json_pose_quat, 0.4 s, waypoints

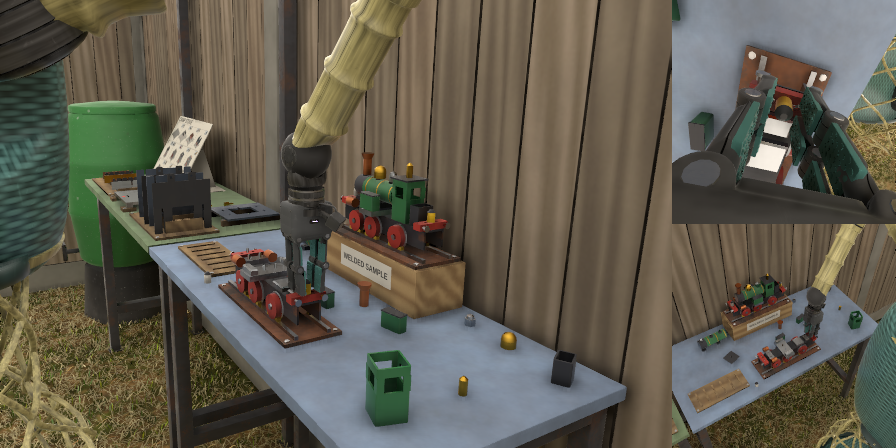R 541 -182 108, 0 0 -100, -96 28 0, 26. Base. Camera -166 -903 484, 71 65 -26, 68 -73 2
{"arm": {"position": [0.541, -0.182, 0.108], "rotation": [0.000, 0.601, -0.799, 0.001], "gripper": 0.026}, "base": [0.000, 0.000, 0.000]}

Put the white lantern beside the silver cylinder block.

{"arm": {"position": [0.542, -0.161, 0.139], "rotation": [0.000, 0.599, -0.801, 0.002]}}
